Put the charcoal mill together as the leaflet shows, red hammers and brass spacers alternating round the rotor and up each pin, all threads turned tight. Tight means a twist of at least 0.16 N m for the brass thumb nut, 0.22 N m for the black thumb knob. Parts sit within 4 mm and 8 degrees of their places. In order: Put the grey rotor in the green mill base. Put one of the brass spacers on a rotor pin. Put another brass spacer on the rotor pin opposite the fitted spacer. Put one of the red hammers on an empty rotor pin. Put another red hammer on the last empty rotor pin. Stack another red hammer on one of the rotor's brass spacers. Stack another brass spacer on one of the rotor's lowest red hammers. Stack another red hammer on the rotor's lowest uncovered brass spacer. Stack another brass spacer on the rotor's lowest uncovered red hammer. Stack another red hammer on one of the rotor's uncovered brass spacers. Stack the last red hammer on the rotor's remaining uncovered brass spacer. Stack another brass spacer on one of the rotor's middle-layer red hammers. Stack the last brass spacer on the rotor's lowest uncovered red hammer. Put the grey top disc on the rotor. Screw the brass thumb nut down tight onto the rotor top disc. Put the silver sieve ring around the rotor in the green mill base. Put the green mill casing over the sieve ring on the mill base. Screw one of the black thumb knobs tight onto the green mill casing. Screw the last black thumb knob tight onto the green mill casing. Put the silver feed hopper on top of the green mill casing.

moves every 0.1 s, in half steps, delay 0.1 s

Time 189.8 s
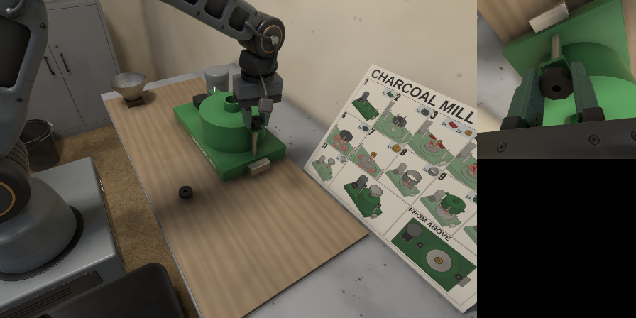C542 R511593383500600500404500471030e446507342

R500500500502616500500
R502500500502616500500
R502500500502618500500
R502500500502620500500
R502500500502618500500
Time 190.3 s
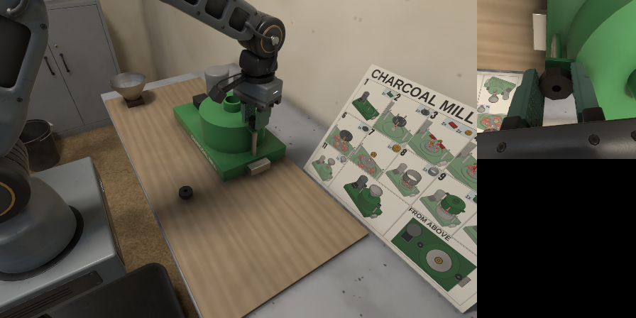C542 R510594383500600500436500577030e446507342

R502500500502616500500
R502500500502616498500
R502500500502618498500
R502500500502618500500
R502500500502618500500
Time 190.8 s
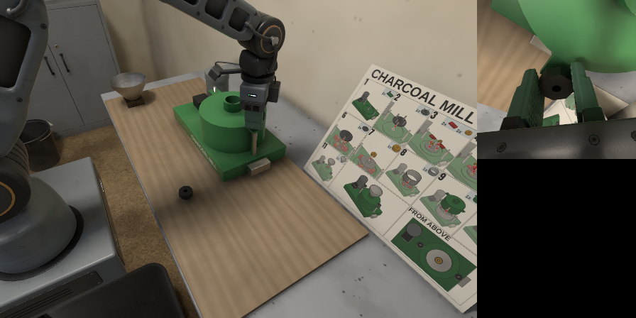C542 R510594383500600500535500594030e446507342

R502500498502618500500
R502500498502618500500
R502500498500618500500
R502500498500616500500
R500500498500618498500
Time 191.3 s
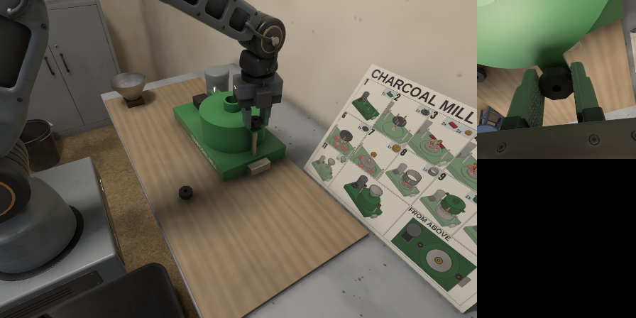C542 R510594383500600500599500516030e446507342

R500500498500618498500
R500500498500610500500
R500500498500570500500
R500500498500528500500
hold
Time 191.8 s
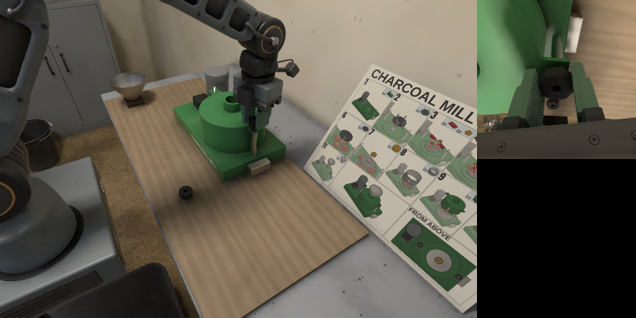C542 R511594383500600500572500430030e446507342

hold
R500500498500498500510
R500500498500498500509
hold
hold
R500500500500492498500
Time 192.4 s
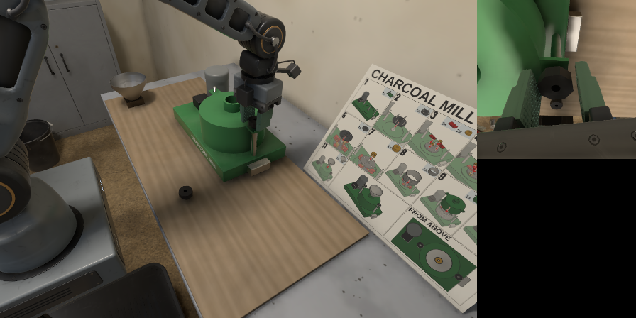C542 R511594383500600500570500429040e446507341

R500500500500454498500
R500500500500410500500
R500500500500386500500
R500500500500382500500
R500498500500382500500
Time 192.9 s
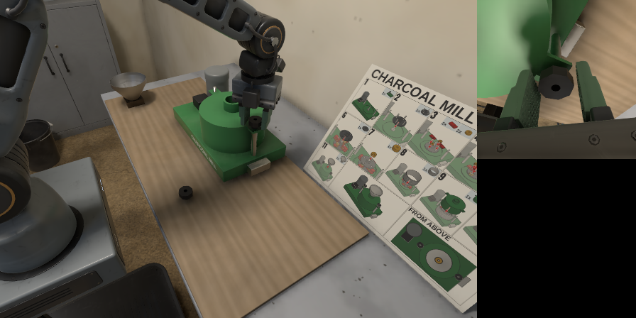C542 R511594383500600500597500474039e446507341

R500498500498382500500
R500500500498382500500
R500502500500382500500
R500500500500382500500
R500500500500384500500
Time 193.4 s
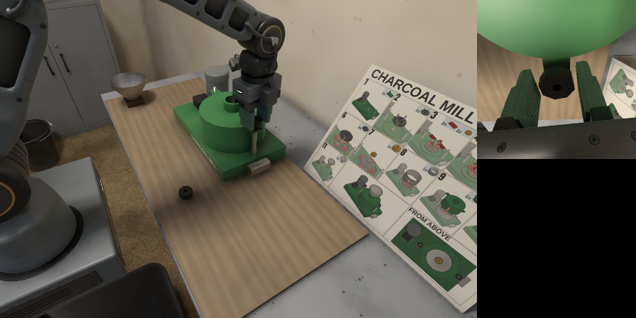C542 R510594383500600500577500564039e446507341

R500500500500384500500
R500500500500382500500
R500500500498382500500
R500500500498384498500
R500500500500382500500
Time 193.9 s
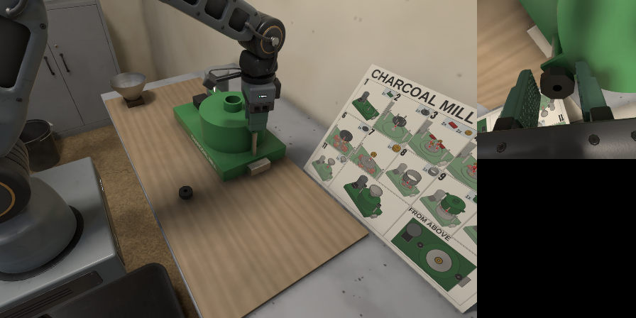C542 R511594383500600500482500598039e446507341

R500500500500382500500
R502500500500382500500
R500500500500384500500
R500500500500384500500
R500500500500384498500
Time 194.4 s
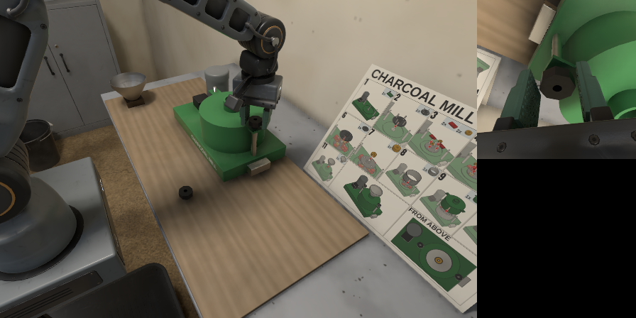C542 R511594383500600500405500533039e446507341

R500500500500382498500
R500498500498382500500
R500500500498384500500
R500500500500384500500
R500500500500382500500
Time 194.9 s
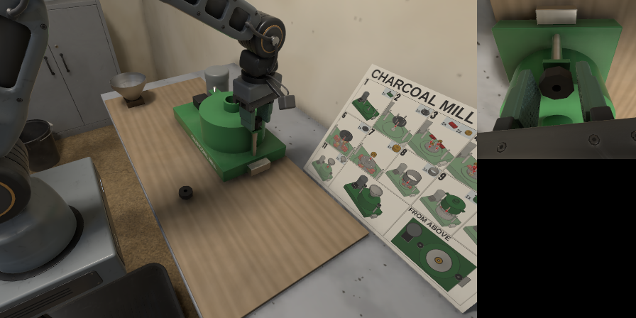C542 R511594383500600500432500427039e446507342

R500500500500390500500
R500500500500430500500
R500500500500474500500
hold
hold
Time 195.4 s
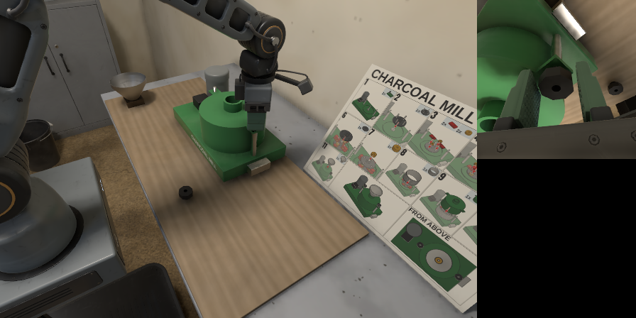C542 R511594383500600500499500400039e446507342

R500500500500500500460
hold
hold
hold
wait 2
R500500498500508500500
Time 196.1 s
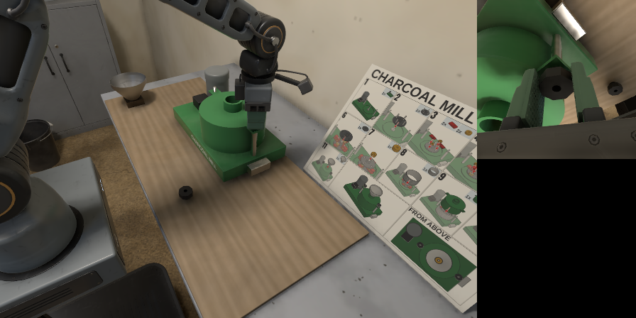C542 R511594383500600500499500400031e446507342

R500500498500548500500
R500500498500590500500
R500500500500612500500
R500500500500618500500
R500500500500618500500
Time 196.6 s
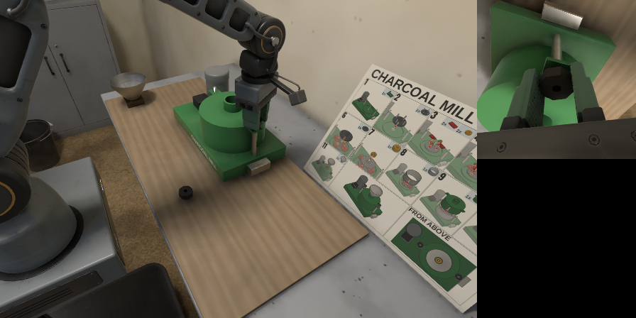C542 R511594383500600500449500414030e446507342

R500500500500616500500
R500500500502618500500
R500500500502618500500
R500500500500618500500
R500500500500616500500
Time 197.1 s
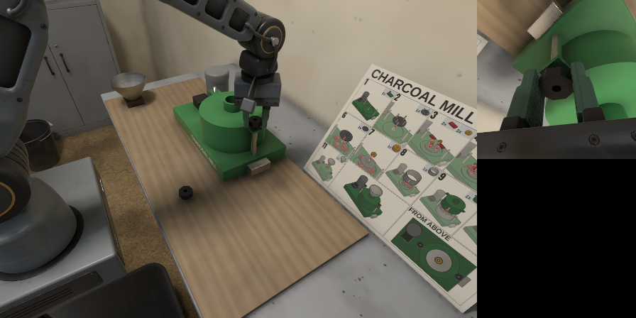C542 R510594383500600500401500513030e446507342

R502500500502618500500
R502500500502618500500
R502500500500618500500
R502500500500618500500
R502500500500618500500
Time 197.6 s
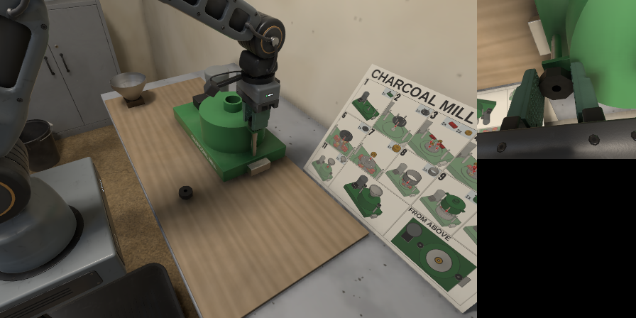C542 R510594383500600500462500593030e446507342

R502500500502618500500
R502500500502618500500
R502500500500618500500
R502500500500616500500
R502500498500618500500
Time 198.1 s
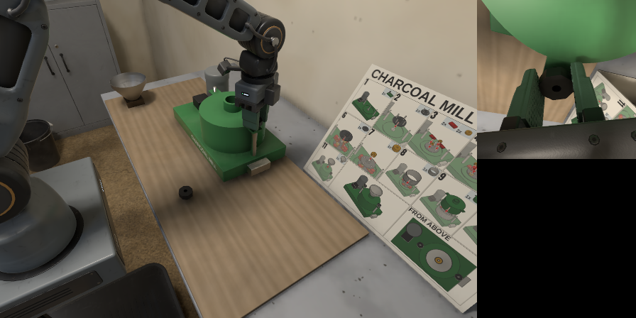C542 R510594383500600500562500578030e446507342

R502500498500618500500
R502500498500618500500
R502500498500618500500
R502500498500618498500
R500500498500618500500
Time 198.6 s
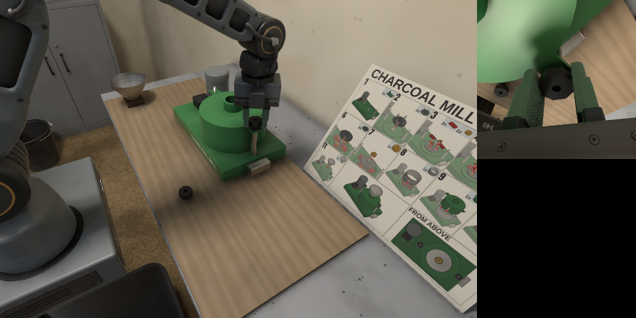C542 R511594383500600500600500495030e446507342

R500500498500612500500
R500500498500570500500
R500500498500528498500
hold
hold
